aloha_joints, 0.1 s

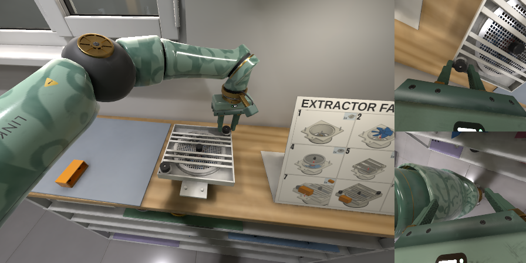R joints -44 34 -7 117 -136 42 -52, 140 -222 561, 19 52 -83, 61 -73 -31, 110. L joints 120 -6 -114 57 -91 93 -136, 589 -42 906, 2 1 -100, -25 97 0, 36. Torso joints 211. Base. Head 7 44. Camera 205 10 1248, 71 9 -70, 13 -99 0
[2.093, -0.112, -1.997, 0.992, -1.590, 1.617, -2.373, 0.33, -0.773, 0.590, -0.114, 2.039, -2.375, 0.735, -0.901, 1.00, 0.211, 0.000, 0.000, 0.000, 0.129, 0.770]

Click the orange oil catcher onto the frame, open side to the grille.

[2.132, -0.035, -1.960, 1.089, -1.587, 1.578, -2.280, 0.33, -0.773, 0.588, -0.114, 2.040, -2.379, 0.737, -0.899, 1.00, 0.212, 0.000, 0.000, 0.000, 0.128, 0.771]
